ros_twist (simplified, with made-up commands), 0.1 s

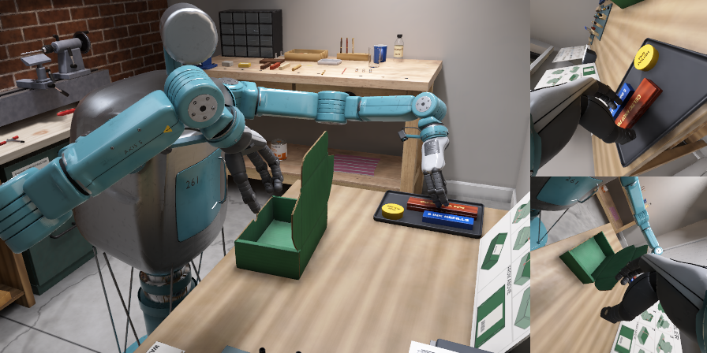R 462 -253 222, 34 3 -94, -9 100 0, 62, tips 15 8 124, 21 85 125, 5 85 125. L 699 231 44, 38 1 -93, -5 100 -1, 56, tips 15 -12 124, 21 -82 125, 4 -82 125. Base. Camera 791 -879 563, -42 81 -40, 90 44 -4

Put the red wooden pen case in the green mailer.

right_twist: {linear: {x: 0.000, y: 0.000, z: 0.000}, angular: {x: 0.00, y: 0.00, z: 0.00}}
right_gripper: {position: 0.062}
right_thumb: {thumb_x: 0.000, thumb_y: 0.000, thumb_z: 0.000}
right_index: {index_x: 0.000, index_y: 0.000, index_z: 0.000}
right_middle: {middle_x: 0.000, middle_y: 0.000, middle_z: 0.000}
left_twist: {linear: {x: 0.002, y: 0.006, z: -0.028}, angular: {x: 0.00, y: 0.00, z: 0.00}}
left_gripper: {position: 0.056}
left_thumb: {thumb_x: 0.000, thumb_y: 0.000, thumb_z: 0.000}
left_index: {index_x: 0.000, index_y: 0.000, index_z: 0.000}
left_middle: {middle_x: 0.000, middle_y: 0.000, middle_z: 0.000}
cmd_vel: {linear: {x: 0.000, y: 0.000}, angular: {z: 0.00}}
